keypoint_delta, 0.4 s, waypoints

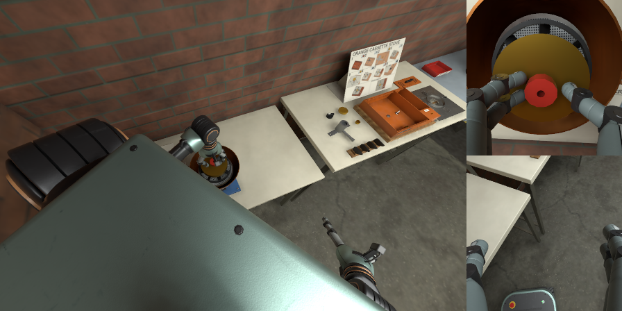R 359 604 39, 42 70 57, 77 6 -64, 126, tips 0 -75 145, 12 74 147, -12 74 147. L -89 682 345, 0 100 0, -92 0 -38, 40, tips 0 29 145, 12 -28 146, -12 -28 146. Base. Camera 916, 0 87 49, 100 0 0

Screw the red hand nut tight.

R500500500500500500500500500t500500500i500500500m500500500 L502500499539501465460501534t500499500i500500500m500500500 B500500500
